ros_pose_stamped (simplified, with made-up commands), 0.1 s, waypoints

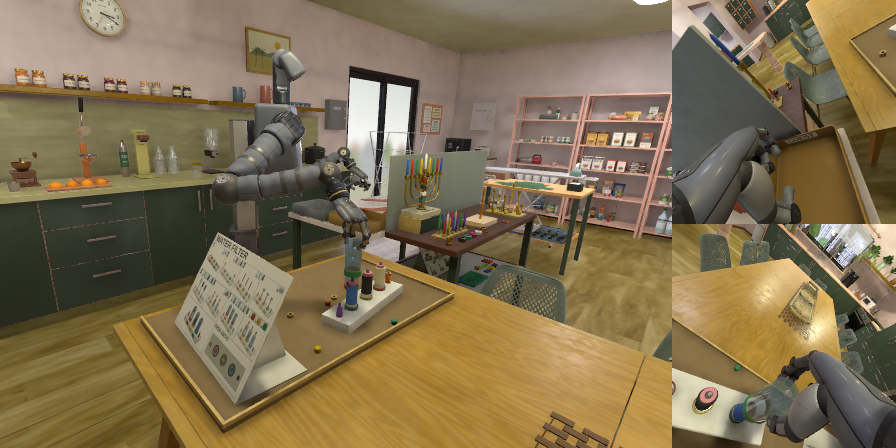R 265 -551 1022, 0 -1 -100, 57 -82 0, 45, tips 15 16 124, 24 76 125, 7 76 125, -10 43 56, -22 41 51. L 460 320 1018, 0 0 -100, -86 51 0, 28, tips 16 -17 107, 16 -77 108, 6 -44 74, -10 -41 66, -21 -39 59. Base. Camera 55 -1550 1361, 14 95 -27, 99 -14 3
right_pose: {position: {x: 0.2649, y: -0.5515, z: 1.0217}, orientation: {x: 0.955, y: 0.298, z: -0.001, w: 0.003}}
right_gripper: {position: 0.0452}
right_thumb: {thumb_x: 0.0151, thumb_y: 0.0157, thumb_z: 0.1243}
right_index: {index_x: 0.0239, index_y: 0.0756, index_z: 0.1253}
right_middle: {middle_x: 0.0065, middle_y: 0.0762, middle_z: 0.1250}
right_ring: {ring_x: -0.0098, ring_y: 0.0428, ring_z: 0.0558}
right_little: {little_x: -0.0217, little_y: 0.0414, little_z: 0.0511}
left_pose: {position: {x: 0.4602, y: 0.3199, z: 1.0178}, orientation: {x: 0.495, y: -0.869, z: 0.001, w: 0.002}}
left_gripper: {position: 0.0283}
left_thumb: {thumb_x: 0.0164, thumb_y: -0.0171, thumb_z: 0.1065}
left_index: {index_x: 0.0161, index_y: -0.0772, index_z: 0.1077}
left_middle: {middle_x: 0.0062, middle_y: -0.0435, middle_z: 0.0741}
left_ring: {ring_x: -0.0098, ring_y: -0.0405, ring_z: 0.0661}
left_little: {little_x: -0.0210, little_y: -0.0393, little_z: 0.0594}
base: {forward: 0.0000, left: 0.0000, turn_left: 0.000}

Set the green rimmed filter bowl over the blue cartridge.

right_pose: {position: {x: 0.2656, y: -0.5505, z: 1.0100}, orientation: {x: 0.953, y: 0.302, z: 0.000, w: 0.000}}
right_gripper: {position: 0.0310}
right_thumb: {thumb_x: 0.0165, thumb_y: 0.0355, thumb_z: 0.1205}
right_index: {index_x: 0.0226, index_y: 0.0645, index_z: 0.1236}
right_middle: {middle_x: 0.0063, middle_y: 0.0654, middle_z: 0.1222}
right_ring: {ring_x: -0.0099, ring_y: 0.0423, ring_z: 0.0560}
right_little: {little_x: -0.0206, little_y: 0.0397, little_z: 0.0526}
left_pose: {position: {x: 0.4601, y: 0.3200, z: 1.0178}, orientation: {x: 0.495, y: -0.869, z: 0.001, w: 0.002}}
left_gripper: {position: 0.0281}
left_thumb: {thumb_x: 0.0163, thumb_y: -0.0177, thumb_z: 0.1067}
left_index: {index_x: 0.0159, index_y: -0.0765, index_z: 0.1074}
left_middle: {middle_x: 0.0063, middle_y: -0.0435, middle_z: 0.0736}
left_ring: {ring_x: -0.0098, ring_y: -0.0406, ring_z: 0.0656}
left_little: {little_x: -0.0216, little_y: -0.0394, little_z: 0.0595}
